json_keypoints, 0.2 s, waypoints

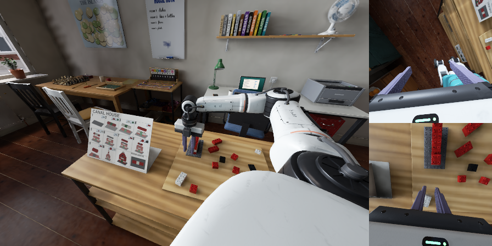R 411 -431 132, 1 -1 -100, -94 -35 0, 29. L 358 257 494, 0 0 -100, 0 -100 0, 128. Base. Head -49 33. Camera 128 -68 598, 55 -64 -55, -76 -65 0
{"right": {"points": [410.1, -430.4, 251.9, 433.5, -423.0, 131.9, 388.0, -440.0, 131.8]}, "left": {"points": [358.3, 257.0, 613.8, 358.5, 183.0, 493.8, 358.2, 331.0, 493.8]}, "base": [0.0, 0.0, 0.000], "head": [-0.861, 0.578]}

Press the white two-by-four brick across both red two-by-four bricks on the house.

{"right": {"points": [396.1, -385.7, 232.5, 419.3, -378.7, 112.5, 372.9, -393.3, 112.5]}, "left": {"points": [358.4, 256.9, 613.7, 358.6, 182.9, 493.7, 358.3, 330.9, 493.7]}, "base": [-0.1, 0.0, 0.000], "head": [-0.859, 0.577]}
